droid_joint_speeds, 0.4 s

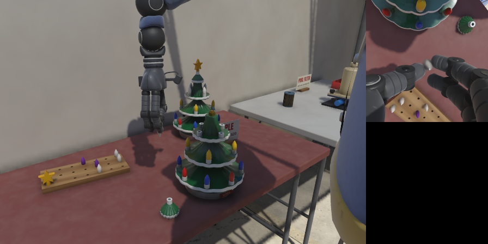R joints 99 44 -123 105 -61 9 38, 696 -266 937, -13 11 -99, -35 92 15, 5, tips 0 -14 175, 15 15 177, -15 11 176. Torso joints 837. Base. Camera 157 336 1268, 55 -75 -37, -81 -59 0

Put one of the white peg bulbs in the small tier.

[0.20, 0.26, -0.04, 0.50, -0.11, -0.08, 0.00, 1.00, 0.000, 0.000, 0.000, 0.000, 0.000, 0.000, 0.000, 0.000, 0.000, 0.000, 0.000, 0.000, 0.000]
